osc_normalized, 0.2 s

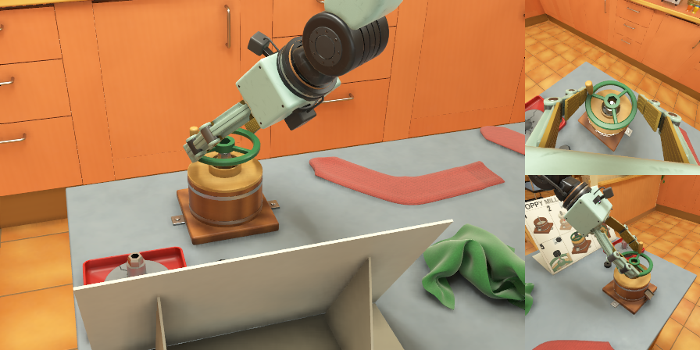R 850 419 163, 61 34 -71, 49 -87 0, 123. Camera -110 643 706, 81 -25 -53, -29 -96 1

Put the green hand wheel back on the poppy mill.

[0.000, 0.000, -0.028, 0.000, 0.000, 0.000, -0.28]
